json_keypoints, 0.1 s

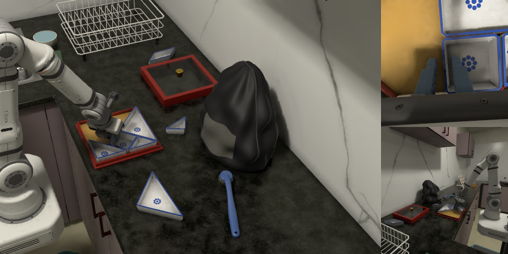R 414 111 39, 30 28 -91, 69 -72 1, 21. Base. Camera 74 -1092 1166, 36 66 -66, 89 -45 3
{"arm": {"points": [377.6, 77.5, 148.7, 399.6, 125.8, 39.2, 427.8, 96.7, 39.4]}, "base": [0.0, 0.0, 0.000]}

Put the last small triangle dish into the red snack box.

{"arm": {"points": [377.7, 77.5, 151.6, 399.7, 125.8, 42.1, 427.8, 96.6, 42.4]}, "base": [-0.1, 0.0, 0.000]}
